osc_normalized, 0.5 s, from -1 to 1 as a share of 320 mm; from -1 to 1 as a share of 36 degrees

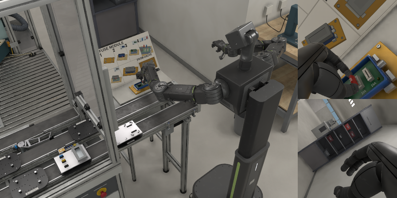R 522 -297 190, 57 -28 -78, 81 3 58, 26, tips 13 20 104, 20 58 105, 5 59 105, -8 34 55, -18 33 50. L 709 222 49, 1 7 -100, -100 7 -1, 6, tips 12 -26 105, 13 -53 105, 5 -38 52, -9 -36 47, -18 -35 43. Base. Camera -740 1160 1420, 62 -42 -67, -60 -80 -6

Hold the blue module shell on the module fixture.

[0.000, -0.001, 0.000, 0.000, 0.000, 0.000, 0.35, 0.000, 0.000, 0.000, 0.000, 0.000, 0.000, 0.000, 0.000, 0.000, 0.000, 0.000, 0.000, 0.000, 0.000, 0.000, -0.003, 0.003, -0.015, -0.006, -0.070, 0.000, 1.00, 0.011, -0.065, -0.044, 0.016, 0.062, -0.045, 0.000, 0.000, 0.003, 0.001, 0.001, 0.004, 0.000, 0.000, 0.000, 0.000, 0.000, 0.000]
